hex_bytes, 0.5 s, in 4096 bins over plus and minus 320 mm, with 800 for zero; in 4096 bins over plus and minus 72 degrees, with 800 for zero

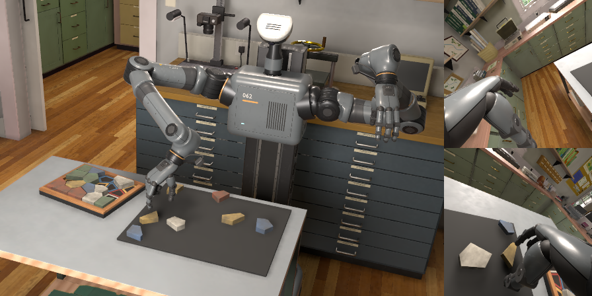R -148 918 1528, -2 100 -1, -82 -2 -57, 44, tips 17 5 124, 27 87 125, 6 44 75, -13 41 66. L 508 606 1493, 0 100 0, 1 0 100, 96, tips 17 13 122, 29 -106 123, 6 -107 125, -18 -107 121. Base. Camera 990, 3 42 91, 100 -6 0

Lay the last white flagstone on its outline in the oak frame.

98277F8517FB80877E8B1800800800800800800800800800800800800800800800800800800000800800800800800800800800800800800800800800800
